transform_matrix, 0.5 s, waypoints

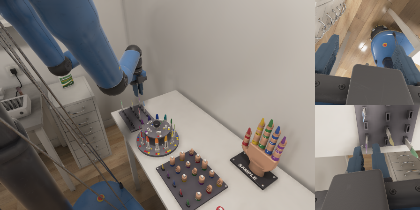R 461 101 117, -1 -1 -100, -99 15 1, 18. L 444 425 173, 0 0 -100, 9 -100 0, 94. Base. Camera -40 -596 634, 55 60 -58, 71 -70 -5
right matrix: -0.151 -0.989 -0.007 0.461 -0.989 0.151 -0.008 0.101 0.009 0.006 -1.000 0.117; gripper: 0.018
left matrix: 0.996 0.086 0.000 0.444 0.086 -0.996 0.002 0.425 0.000 -0.002 -1.000 0.173; gripper: 0.094
base: 0.000 0.000 0.000

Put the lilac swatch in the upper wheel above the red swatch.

right matrix: -0.257 -0.966 -0.001 0.467 -0.966 0.257 0.002 0.112 -0.002 0.002 -1.000 0.073
left matrix: 0.996 0.086 0.000 0.444 0.086 -0.996 0.003 0.425 0.001 -0.003 -1.000 0.173
